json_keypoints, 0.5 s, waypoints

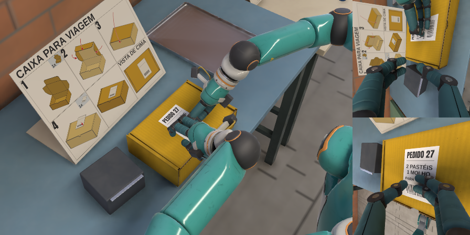R 520 6 101, 30 49 -82, 11 -87 -48, 12, tips 0 -16 146, 12 15 147, -12 11 146. L 472 109 191, 72 -22 -66, -67 2 -74, 20, tips 0 20 146, 12 -18 147, -12 -18 147. Base. Camera 130 600 1013, 37 -50 -78, -80 -59 0
{"right": {"points": [483.4, -52.8, 198.9, 517.9, 19.7, 108.4, 521.5, -8.2, 93.0], "thumb": [0.0, -16.1, 145.7], "index": [11.5, 15.2, 146.7], "middle": [-11.5, 10.8, 145.5]}, "left": {"points": [385.2, 135.8, 269.6, 458.2, 109.9, 175.8, 485.3, 109.1, 205.9], "thumb": [0.0, 19.6, 145.5], "index": [11.5, -18.2, 146.9], "middle": [-11.5, -17.9, 146.8]}, "base": [0.0, 0.0, 0.000]}

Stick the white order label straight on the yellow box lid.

{"right": {"points": [474.1, -89.2, 255.3, 505.4, 1.3, 173.6, 514.1, -64.9, 138.5], "thumb": [0.0, -31.9, 145.8], "index": [11.5, 29.9, 146.6], "middle": [-11.5, 44.9, 147.1]}, "left": {"points": [385.9, 135.8, 269.7, 450.8, 110.1, 166.8, 494.4, 108.8, 215.2], "thumb": [0.0, 32.1, 145.4], "index": [11.5, -30.9, 146.9], "middle": [-11.5, -30.6, 146.7]}, "base": [0.1, 0.2, 0.000]}
